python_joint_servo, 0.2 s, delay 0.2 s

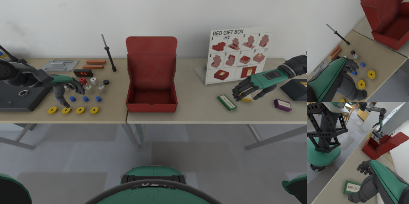R joints 38 64 -14 78 102 -105 -89, 440 -431 910, 0 1 -100, -6 100 1, 74, tips 15 2 125, 21 91 125, 4 91 125, -12 92 122, -27 94 108. L joints -1 64 18 127 66 -84 15, 419 338 934, -13 2 -99, -97 20 13, 69, tips 15 -4 125, 21 -89 125, 4 -89 125, -12 -90 122, -27 -91 108. Torso joints 232. Base. Head 0 45. Camera 141 1 1275, 60 0 -80, 0 -100 0
right.servo_j([0.655, 1.121, -0.237, 1.360, 1.787, -1.829, -1.556])
right.gripper.move(0.074)
right.move_thumb(0.015, 0.002, 0.125)
right.move_index(0.021, 0.091, 0.125)
right.move_middle(0.004, 0.091, 0.125)
right.move_ring(-0.012, 0.092, 0.122)
right.move_little(-0.027, 0.094, 0.108)
left.servo_j([-0.009, 1.114, 0.320, 2.223, 1.145, -1.461, 0.267])
left.gripper.move(0.069)
left.move_thumb(0.015, -0.004, 0.125)
left.move_index(0.021, -0.089, 0.125)
left.move_middle(0.004, -0.089, 0.125)
left.move_ring(-0.012, -0.090, 0.122)
left.move_little(-0.027, -0.091, 0.108)
torso.move(0.232)
base.move(0.000, 0.000, 0.000)
head.move(0.001, 0.785)

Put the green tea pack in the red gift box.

right.servo_j([0.639, 1.131, -0.227, 1.370, 1.796, -1.824, -1.556])
right.move_thumb(0.015, 0.003, 0.125)
right.move_index(0.021, 0.092, 0.125)
left.servo_j([-0.020, 1.107, 0.336, 2.234, 1.143, -1.468, 0.268])
left.move_thumb(0.015, -0.005, 0.124)
left.move_index(0.021, -0.088, 0.126)
left.move_middle(0.004, -0.088, 0.125)
left.move_little(-0.027, -0.091, 0.109)
base.move(0.032, 0.005, -0.003)
